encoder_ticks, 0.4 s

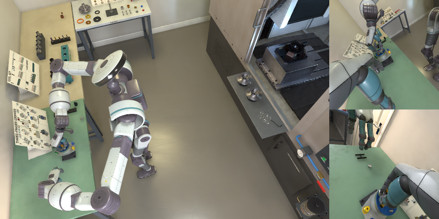R joints 86 35 -99 122 40 -64 69, 536 57 158, -1 1 -100, 86 51 0, 8, tips 19 37 154, 24 76 155, 9 56 88. L joints 110 70 -121 106 126 -51 -70, 543 328 194, 1 0 -100, -7 100 0, 108, tips 21 6 153, 30 -122 155, 6 -122 155. Torso joints 569. Base. Camera -76 993 1805, -11 -52 -84, -96 28 -5
3021,2445,917,3434,2500,1319,2829,8,19,37,154,24,76,155,9,56,88,3296,2849,668,3254,3480,1465,1248,108,21,6,153,30,-122,155,6,-122,155,569,0,0,2048

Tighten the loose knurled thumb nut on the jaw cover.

3022,2445,918,3434,2501,1318,2830,14,13,34,154,32,79,155,9,56,87,3295,2849,668,3254,3480,1465,1248,108,22,6,153,30,-122,155,6,-122,155,569,0,0,2048
